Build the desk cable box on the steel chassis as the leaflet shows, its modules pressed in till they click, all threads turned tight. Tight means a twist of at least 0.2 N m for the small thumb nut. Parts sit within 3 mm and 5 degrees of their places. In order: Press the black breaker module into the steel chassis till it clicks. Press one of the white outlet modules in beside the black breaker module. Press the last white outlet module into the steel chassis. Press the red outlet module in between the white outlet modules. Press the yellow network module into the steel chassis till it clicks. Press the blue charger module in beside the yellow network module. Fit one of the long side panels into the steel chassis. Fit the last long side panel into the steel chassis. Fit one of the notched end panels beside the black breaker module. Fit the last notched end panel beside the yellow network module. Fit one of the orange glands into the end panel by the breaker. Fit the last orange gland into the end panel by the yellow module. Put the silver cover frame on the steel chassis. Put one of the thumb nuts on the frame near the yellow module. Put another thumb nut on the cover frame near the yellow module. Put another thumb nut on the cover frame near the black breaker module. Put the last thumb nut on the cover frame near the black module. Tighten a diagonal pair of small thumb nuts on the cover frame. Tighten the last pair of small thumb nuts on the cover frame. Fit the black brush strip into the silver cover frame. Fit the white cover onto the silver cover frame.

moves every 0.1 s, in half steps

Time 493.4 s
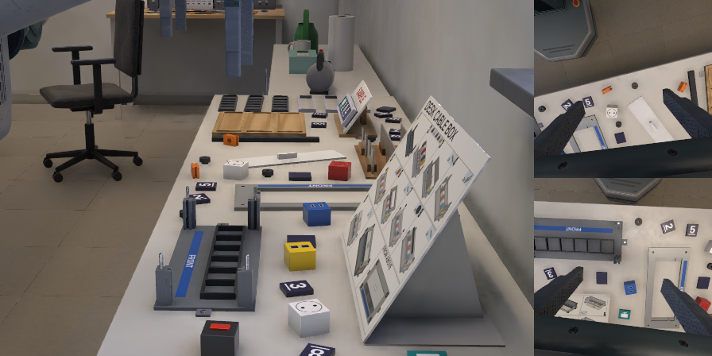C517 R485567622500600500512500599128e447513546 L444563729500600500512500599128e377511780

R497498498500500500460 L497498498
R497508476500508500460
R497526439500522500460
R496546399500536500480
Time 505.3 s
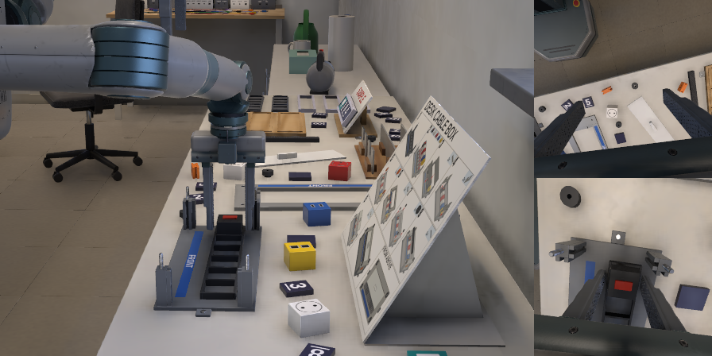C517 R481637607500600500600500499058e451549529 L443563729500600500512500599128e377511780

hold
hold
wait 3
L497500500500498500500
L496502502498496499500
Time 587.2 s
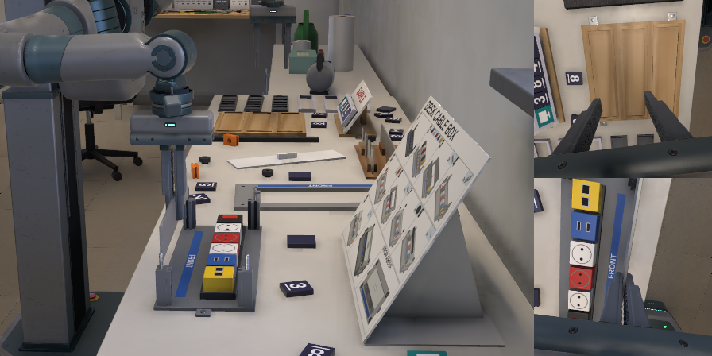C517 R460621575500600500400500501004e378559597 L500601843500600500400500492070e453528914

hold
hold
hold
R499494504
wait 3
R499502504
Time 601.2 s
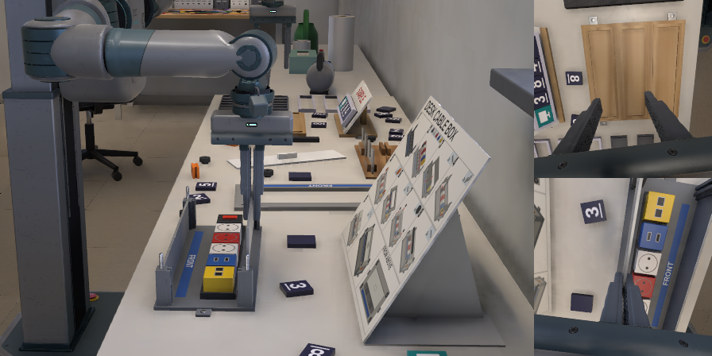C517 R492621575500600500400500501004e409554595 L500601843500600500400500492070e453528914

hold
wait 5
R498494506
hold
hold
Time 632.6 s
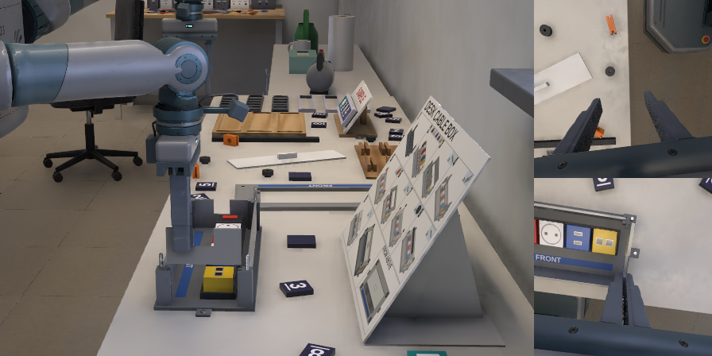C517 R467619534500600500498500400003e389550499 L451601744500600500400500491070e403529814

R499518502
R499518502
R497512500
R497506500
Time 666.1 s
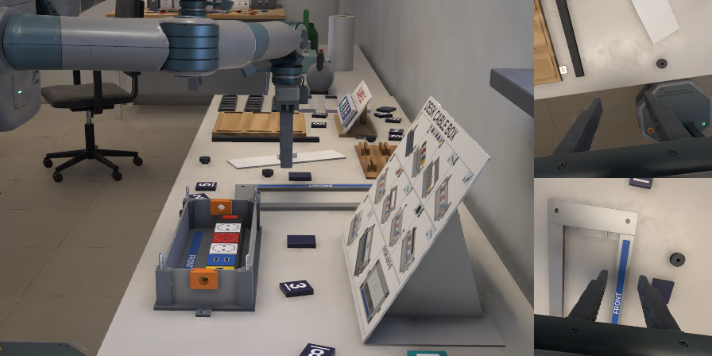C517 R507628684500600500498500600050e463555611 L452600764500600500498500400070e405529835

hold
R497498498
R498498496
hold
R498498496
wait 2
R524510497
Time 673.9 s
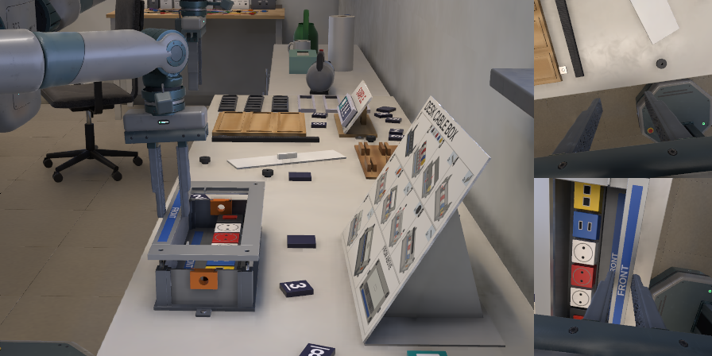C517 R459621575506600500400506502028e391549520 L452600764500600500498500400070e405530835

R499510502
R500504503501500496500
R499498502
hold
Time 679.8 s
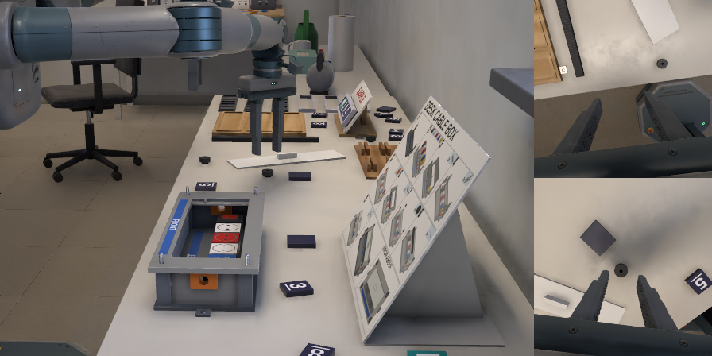C517 R497628709499600500420499440046e463550631 L452600764500600500498500400070e405529835

hold
hold
hold
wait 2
R498498496
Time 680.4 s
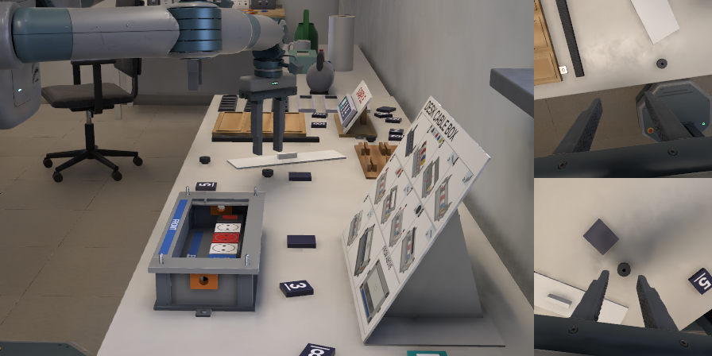C517 R497628709500600500420500440046e463550632 L452600764500600500498500400070e405529835

R499498494
hold
hold
hold
hold
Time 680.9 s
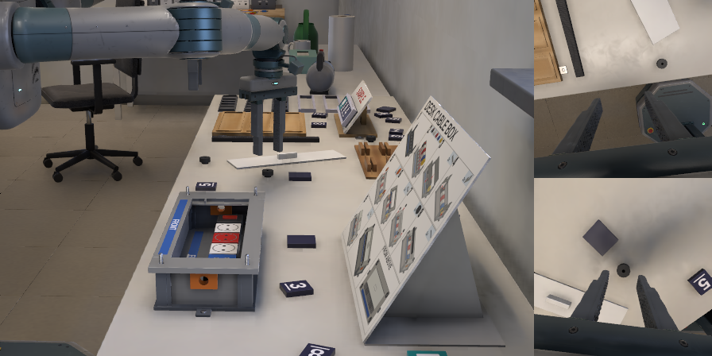C517 R498628709500600500420500440046e463550631 L452600764500600500498500400070e405529835

R498530496498490499500
R498560496498482499500
R498578496498482499500
R497572498
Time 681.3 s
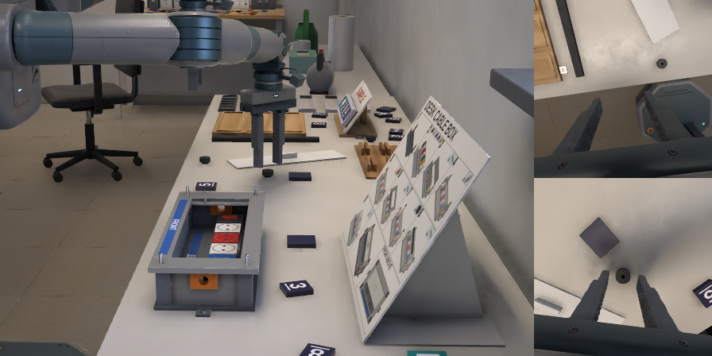C517 R498637709500600500425500434046e463554632 L452600764500600500498500400070e405529835

R497548498
hold
hold
hold
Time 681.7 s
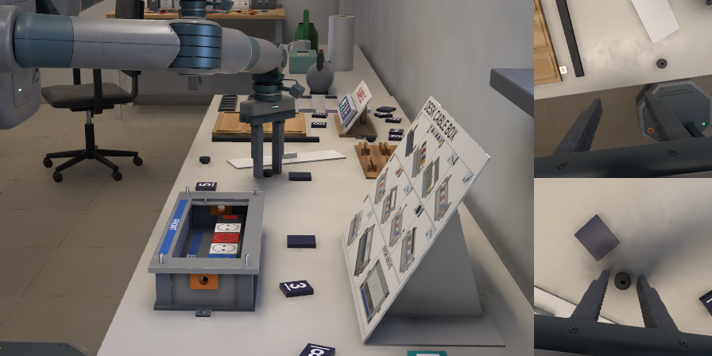C517 R497641709500600499426500433046e463558632 L452600764500600500498500400070e405529835

hold
R498498499500500500460
R498498499500500500460
R498498499500500500466
hold
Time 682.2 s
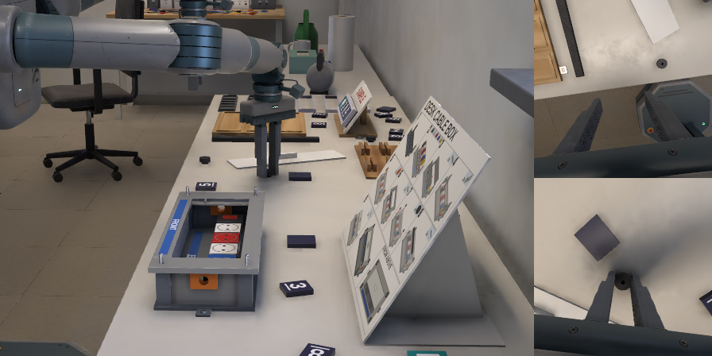C517 R498641709500600499426500433025e463558633 L452600764500600500498500400070e405529835

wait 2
R498474499
R497448493
R491416464501502498500e503444458
R482402428
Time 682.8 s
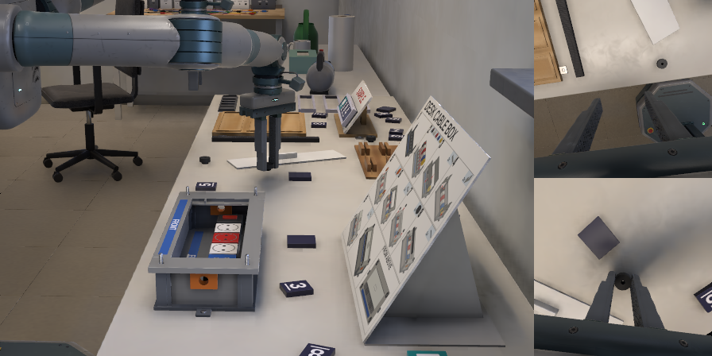C517 R497636708500600500425500433025e463554631 L452600764500600500498500400070e405529835

R475414384500504500500
R466438351500506503500
R463462331500506503500
R462474323500506503500
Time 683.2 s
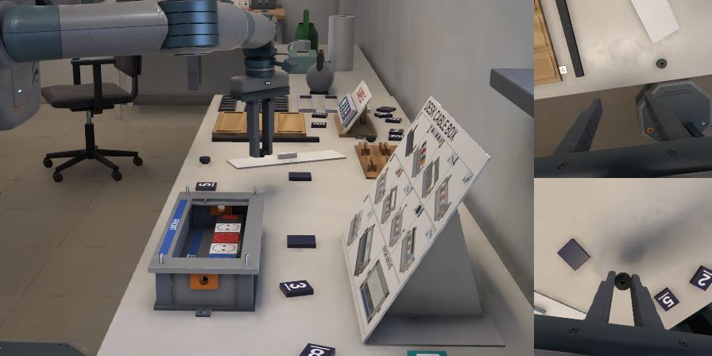C517 R493624688501600500424501435025e462545608 L452600764500600500498500400070e405529835

R460478322499506502500
R459480321499506502500
R458480318499506502500e439484338
R458480318499506502500
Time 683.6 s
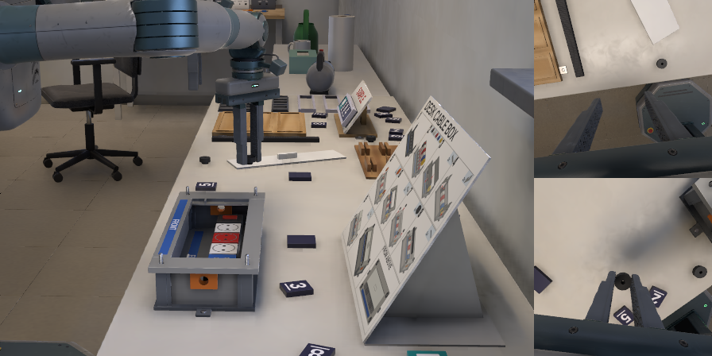C517 R487621660501600500422501438025e455543581 L452600764500600500498500400070e405530835

R461480317499506502500
R460480319499506502500
R460480319499506502500
R460478319499506502500e392496369
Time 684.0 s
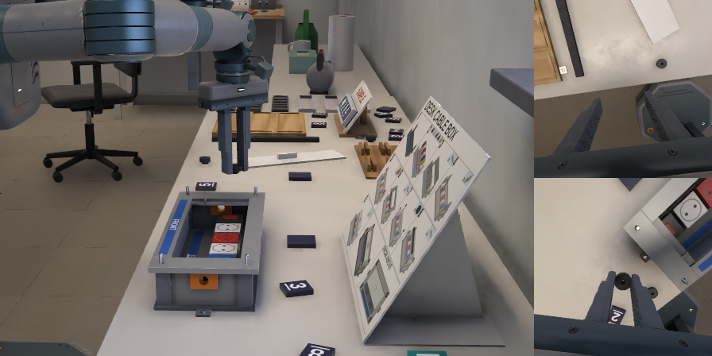C517 R481618632501600500420501440025e440541557 L452600764500600500498500400070e405529835

R460480319499506502500e387498380
R459480321499506502500e379500387
R460480322499506502500
R460478322499506502500
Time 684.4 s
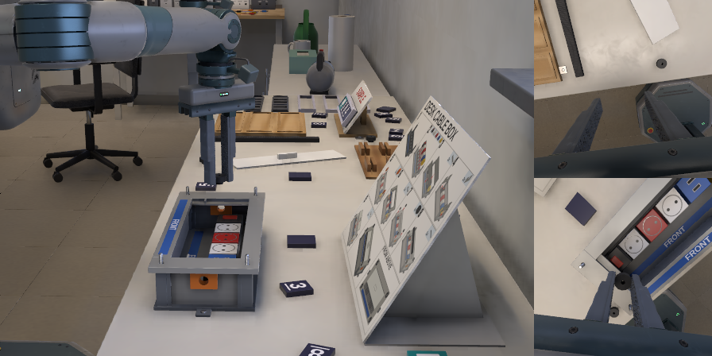C517 R475615603501600500418501443025e421541537 L452600764500600500498500400070e405529835

R460480322497508500500
R460478322
R460480322497506500500
R460478322497506500500e382510448
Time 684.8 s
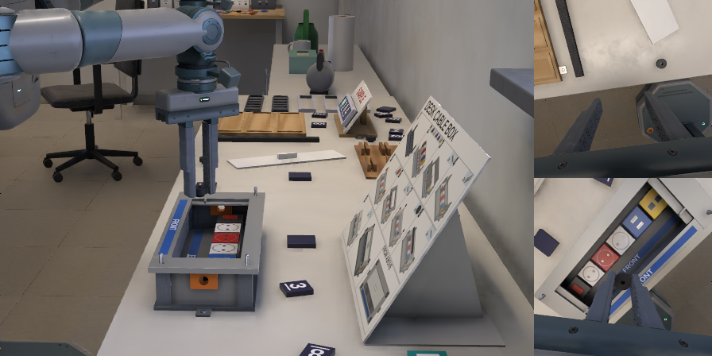C517 R469612575501600500416501446025e400544524 L452600764500600500498500400070e405529835

R460478322500506500500
R462482326498506499500
R464498334498506499500
R466516351497506500500
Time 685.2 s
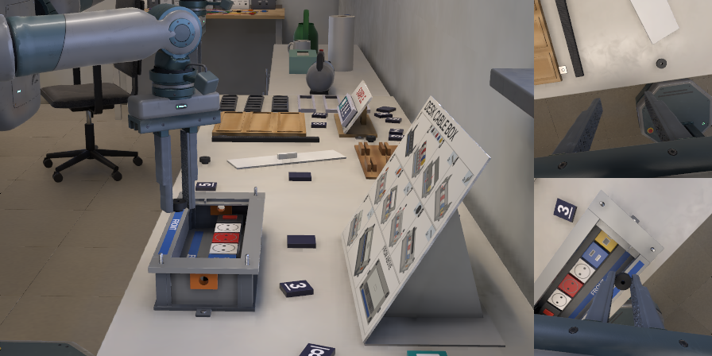C517 R463609547501600500414501449025e383547518 L452600764500600500498500400070e405530835

R475538391
R484548437497504500500
R493544473
R497528490
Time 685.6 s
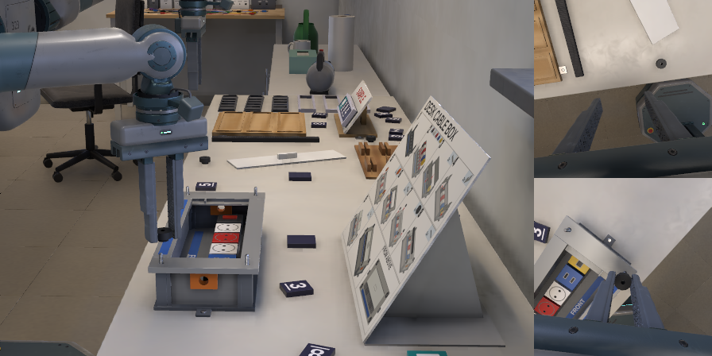C517 R460616534500600500413500451025e377550517 L452600764500600500498500400070e405530835

hold
R498504499
hold
hold
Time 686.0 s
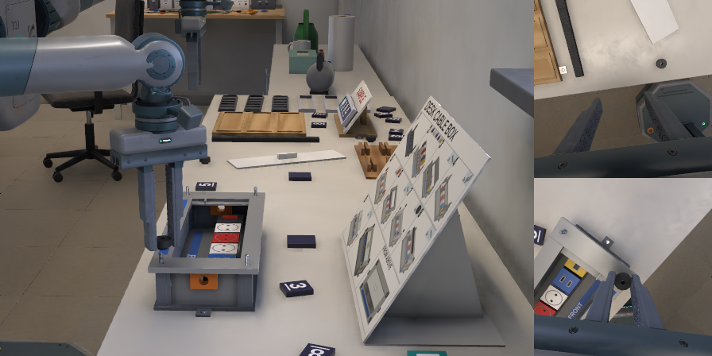C517 R460618533501600499413500451025e376550516 L452600764500600500498500400070e405530835

R499498502
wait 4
R498498506
hold
hold
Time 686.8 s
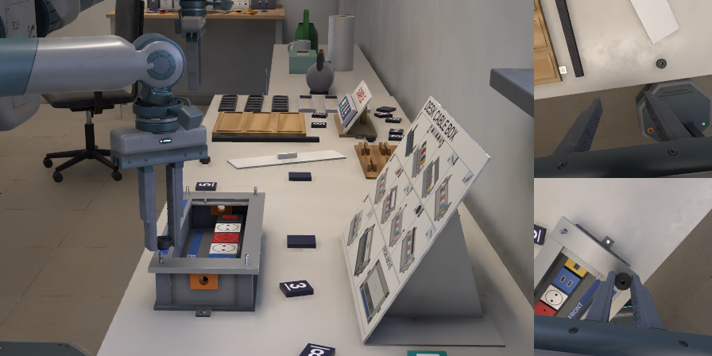C517 R460618533501600499413500451025e376550517 L452600764500600500498500400070e405530835

hold
hold
R494504501
R490510503502502501500
R490516503
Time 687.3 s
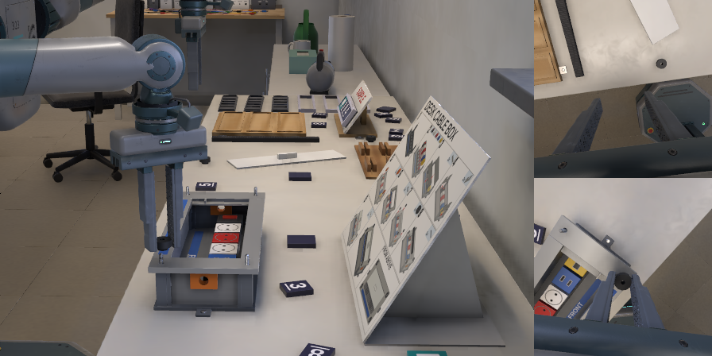C517 R460618534501600499413500451025e376551516 L452600764500600500498500400070e405530835

R493518503
R497514500
hold
hold
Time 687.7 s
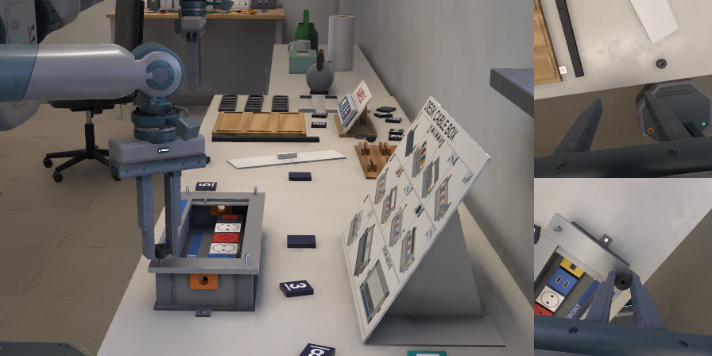C517 R459621534500600500413500452025e376551516 L452600764500600500498500400070e405530835

hold
hold
R499504502
R499510502
hold
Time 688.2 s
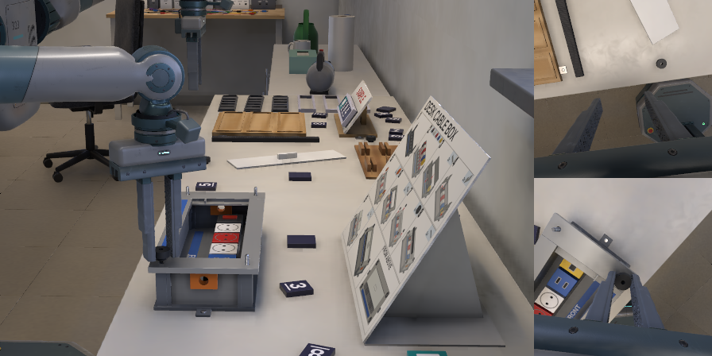C517 R459622534500600500413500452025e376551516 L452600764500600500498500400070e405530835

R497506500
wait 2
R497500500
R497498500500500500513
hold
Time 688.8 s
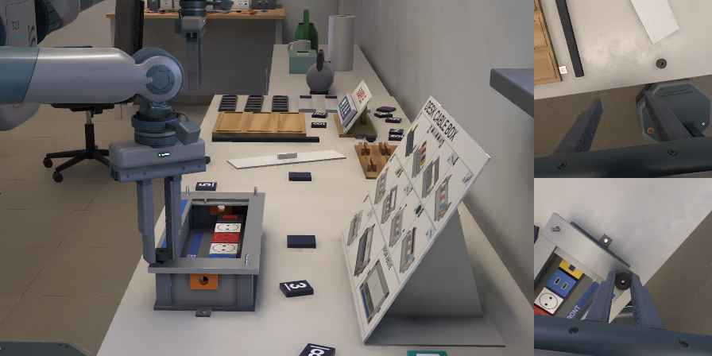C517 R459623534500600500413500452036e376551516 L452600764500600500498500400070e405530835

hold
hold
R499496502
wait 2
R499480502
R498462506500498500500
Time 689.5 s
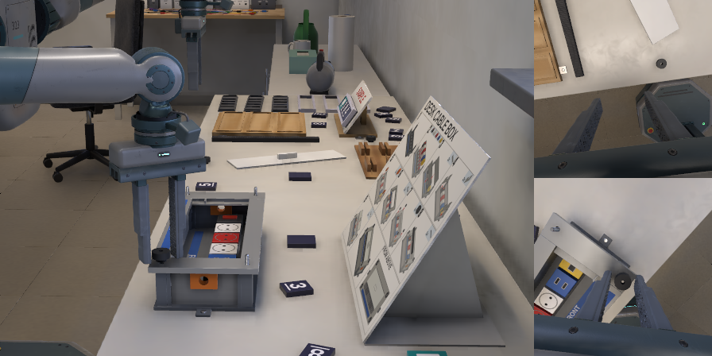C517 R459622534500600500412500452038e376551516 L452600764500600500498500400070e405530835

R497434535500488500500
R497420569500476500500e517476504
R497434614500466500500e536474508
R496462647500462500508e554476514
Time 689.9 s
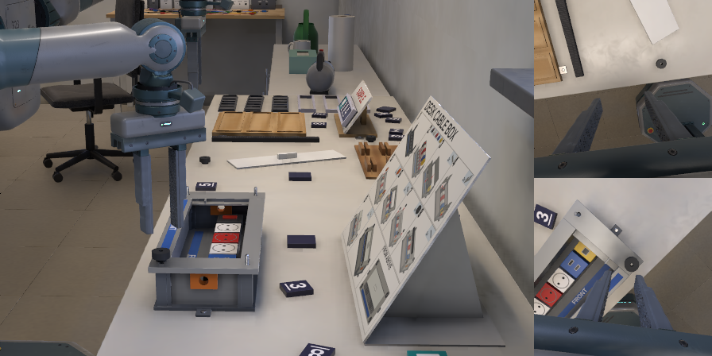C517 R459612542500600500418500443038e378549517 L452600764500600500498500400070e405529835

R495488666500460500500e568480519
R493500675500458500500e579478524
R494504677502458501500
R493506679502458501500
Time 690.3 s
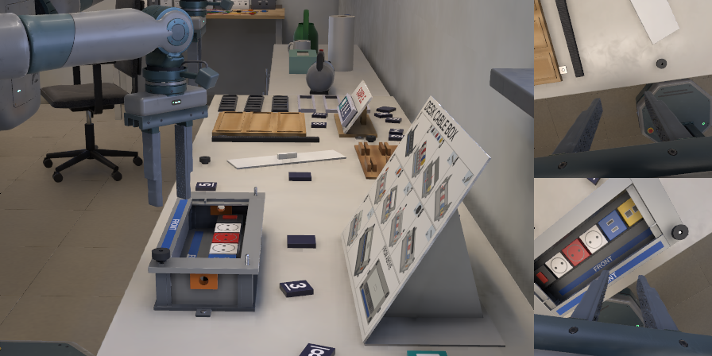C517 R459611569501600499432500426046e389545520 L452600764500600500498500400070e405530835

R494506680502458501500
R494506680503458500500
R494506680503458500500
R493506679503458500500e633478585
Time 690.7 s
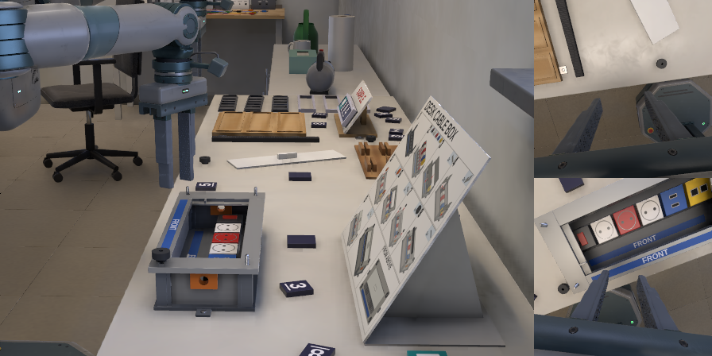C517 R459612596501600499451499413046e408542529 L452600764500600500498500400070e405530835

R493506679502458501500e639474602
R493510675502460501500
R494538656503460502500
R495566627504462501500
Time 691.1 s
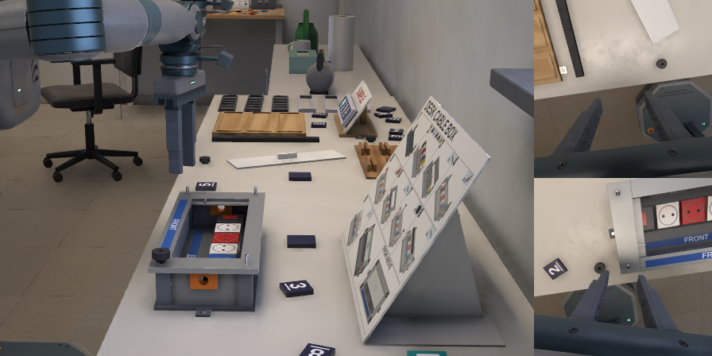C517 R458614624500600499472499404046e429539545 L452600764500600500498500400070e405529835

R497578584504468501500
R497574545503476500500
R499554519
R498534506501492498500
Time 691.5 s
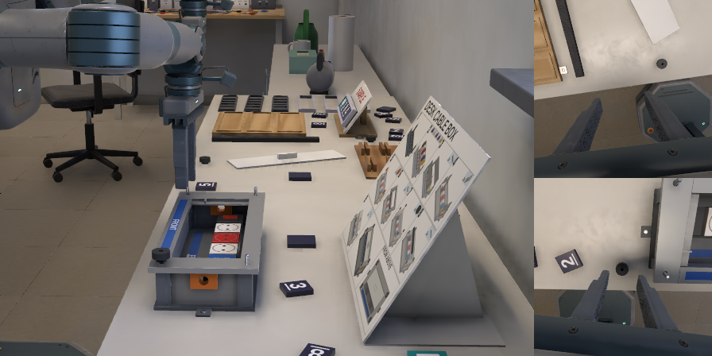C517 R458626635500600500486500401046e438546553 L452600764500600500498500400070e405529835

hold
R497506500
hold
hold
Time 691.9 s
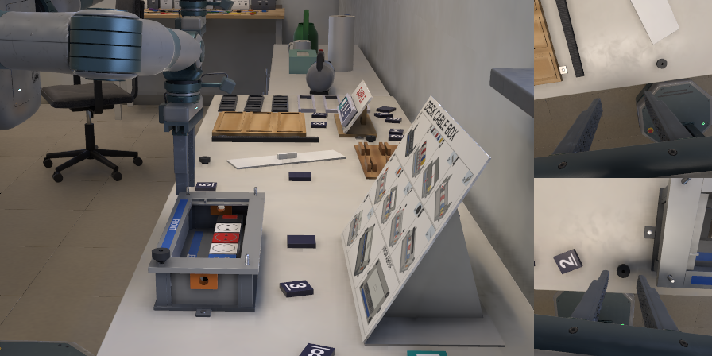C517 R458628635500600500488500401046e438547553 L452600764500600500498500400070e405529835

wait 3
R498498496
hold
hold
R498500499
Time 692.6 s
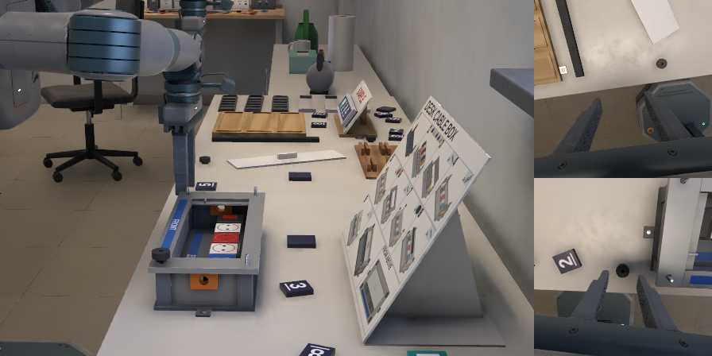C517 R458628635500600500488500401046e438547553 L452600764500600500498500400070e405529835

hold
hold
R500532500500502500500e505516506
R499562502500504500500e509534509
R497580500e510546510
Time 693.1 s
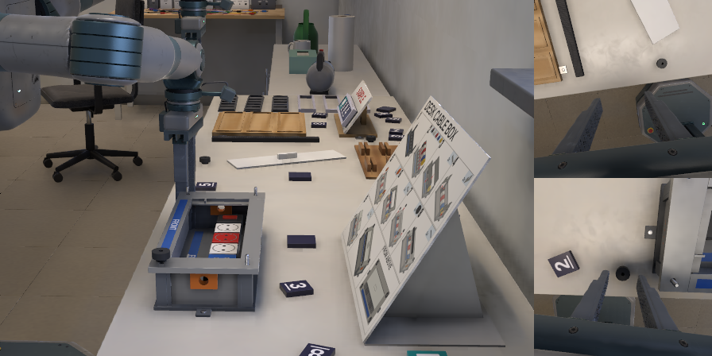C517 R458633635500600500487500401046e438549553 L452600764500600500498500400070e405530835

R497572500500502500500e507542507
R498548499
R498526499
R498508499
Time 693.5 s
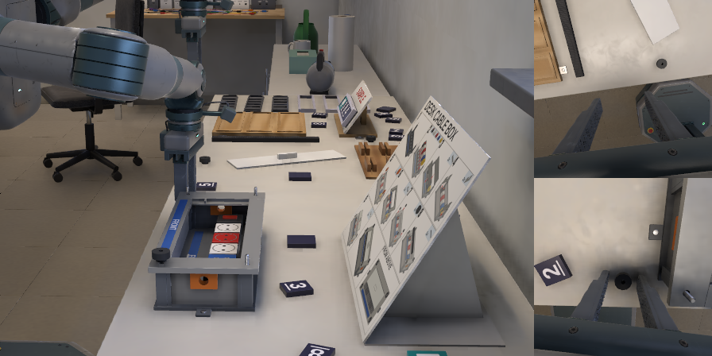C517 R458641635500600500486500401046e439554554 L452600764500600500498500400070e405529835

hold
hold
R498498499500500500460
R498498499500500500460
R498498499500500500460
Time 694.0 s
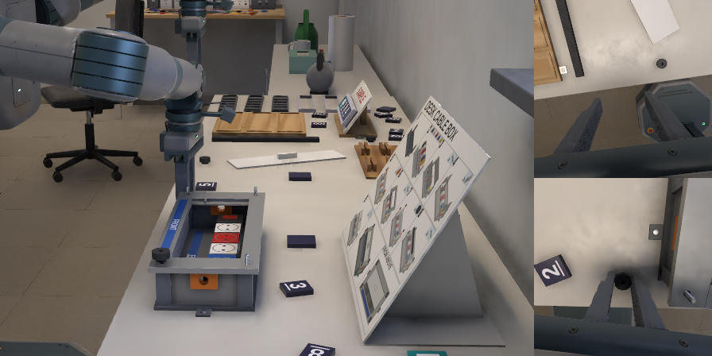C517 R458642635500600500486500401024e439555554 L452600764500600500498500400070e405529835

hold
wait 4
R498476499
R498448499
R502404494500498500500
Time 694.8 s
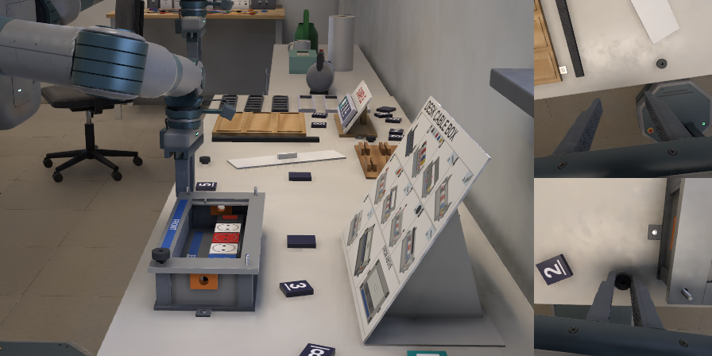C517 R458639635500600500486500401024e439553554 L452600764500600500498500400070e405529835

R504372481e480422480
R513362450500496500500
R524374419500496500500
R536412381500496500500
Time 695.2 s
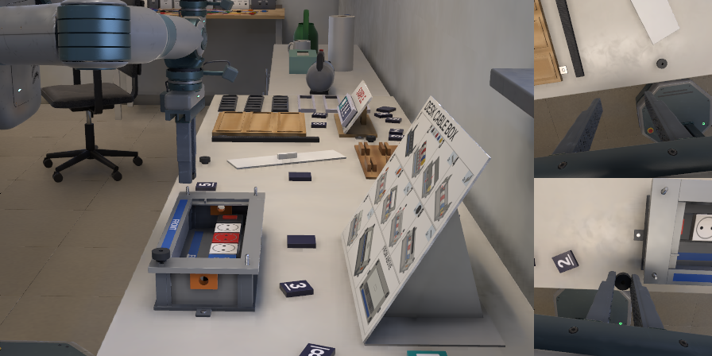C517 R460619629500600500488500401024e433542548 L452600764500600500498500400070e405529835

R545450355499496502500
R549476338499494502500
R551488332e412510430
R552490331498494499500e417512438
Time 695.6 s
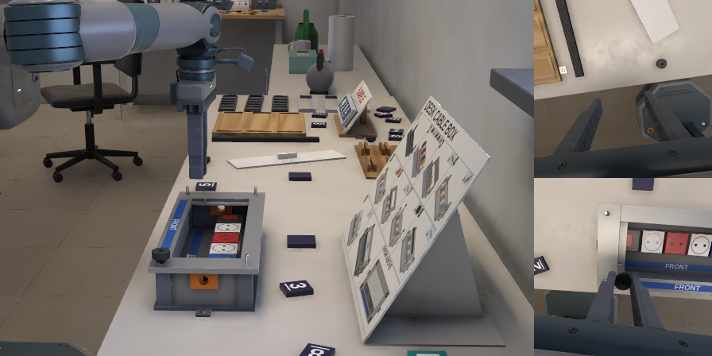C517 R468613605499600501491501400024e419541536 L452600764500600500498500400070e405529835

R552488331e426510449
R552486331498496499500e439508461
R552486331498496499500e452508471
R554486332498496499500e463508479
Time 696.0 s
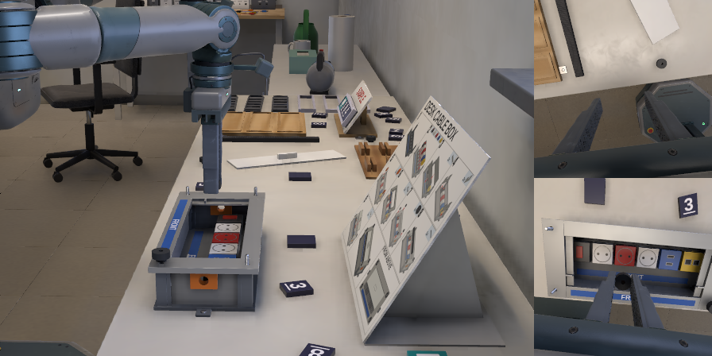C517 R476611579499600501493501400024e408543528 L452600764500600500498500400070e405529835

R554486332498494499500e473502486
R554486332
R553488334497496498500
R550504344497496498500
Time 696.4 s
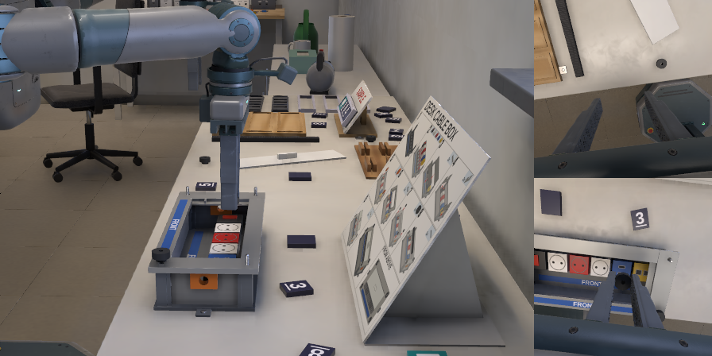C517 R485609552499600502496502400024e404543526 L452600764500600500498500400070e405529835

R543524361496496499500
R531542402496496499500
R519550442
R507544476
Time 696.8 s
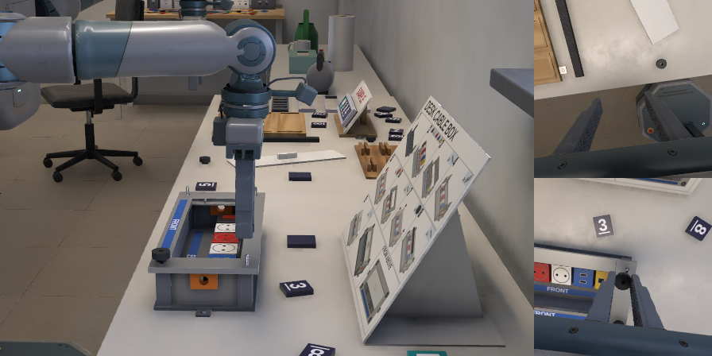C517 R490614534499600501498501400024e406546527 L452600764500600500498500400070e405529835

R503530492
hold
hold
hold
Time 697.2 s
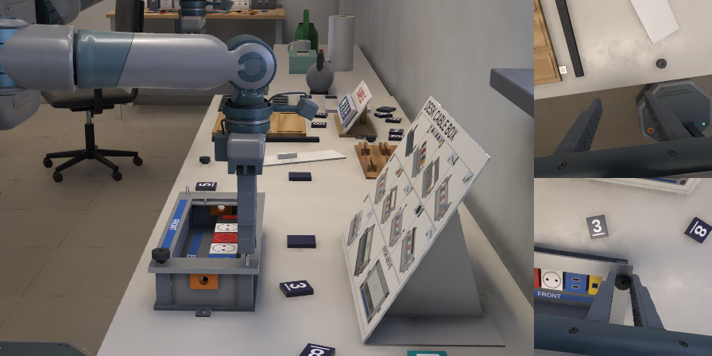C517 R491618533499600500498500400024e406547527 L452600764500600500498500400070e405529835

hold
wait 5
R498496503
hold
hold
